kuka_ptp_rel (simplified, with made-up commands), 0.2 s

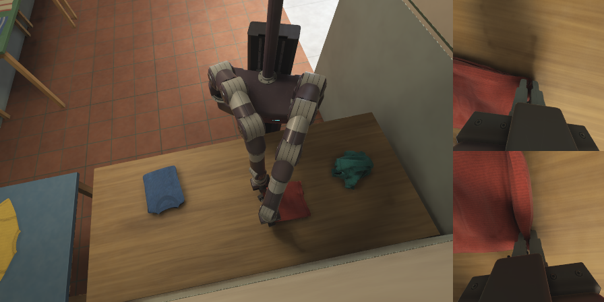R joints -35 68 19 83 82 6 -70, 395 72 820, 6 18 -98, 40 -90 -14, 9. L joints -10 79 19 46 -10 40 41, 539 132 820, -5 12 -99, 40 -91 -13, 10. Torso joints 846. Base. Camera 781 57 2073, -41 -16 -90, -22 97 -7

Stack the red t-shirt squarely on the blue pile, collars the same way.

R: PTP_REL {A1 -0.39, A2 0.11, A3 -0.14, A4 -0.01, A5 0.06, A6 -0.04, A7 0.35}
R: GRIP(4.5)
L: PTP_REL {A1 0.40, A2 -0.42, A3 0.37, A4 0.48, A5 -0.09, A6 -0.44, A7 -0.19}
L: GRIP(4.7)
